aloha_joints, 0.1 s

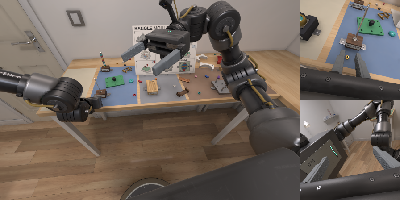R joints 74 32 -32 115 -59 47 -83, 373 -60 346, -48 86 -17, 87 46 -16, 110. L joints 109 18 -126 126 -63 -55 9, 580 152 51, 80 -9 -59, -11 -99 0, 26. Torso joints 656. Base. Head -15 48. Camera 126 -20 489, 64 -17 -75, -25 -97 0
[1.900, 0.315, -2.197, 2.193, -1.097, -0.962, 0.151, 0.23, 1.286, 0.566, -0.557, 2.010, -1.030, 0.818, -1.454, 1.00, 0.656, 0.000, 0.000, 0.000, -0.257, 0.844]

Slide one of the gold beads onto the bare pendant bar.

[1.869, 0.396, -2.185, 2.222, -0.990, -1.000, -0.029, 0.23, 1.283, 0.571, -0.554, 2.012, -1.029, 0.823, -1.455, 1.00, 0.656, 0.000, 0.000, 0.000, -0.257, 0.844]
